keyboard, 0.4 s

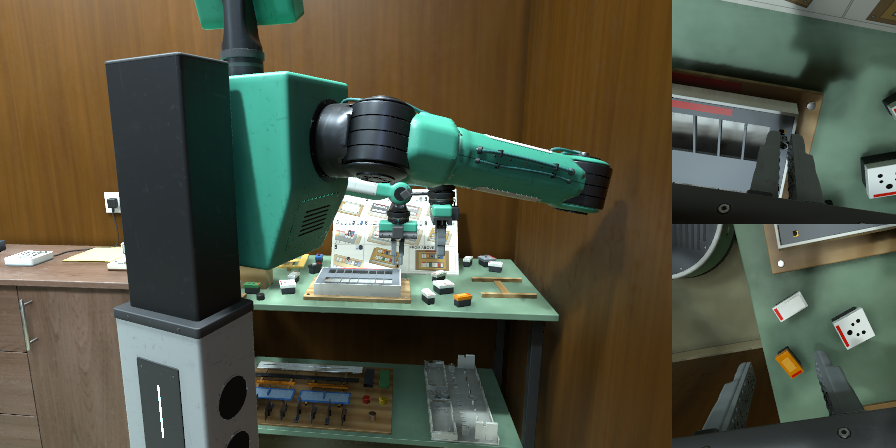R 270 303 1168, 0 100 0, 13 0 99, 52. L 181 381 1332, -1 100 0, 99 1 -15, 8. Base. Camera 459, 0 20 98, 100 2 0

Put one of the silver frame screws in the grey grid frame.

L> a2 x8
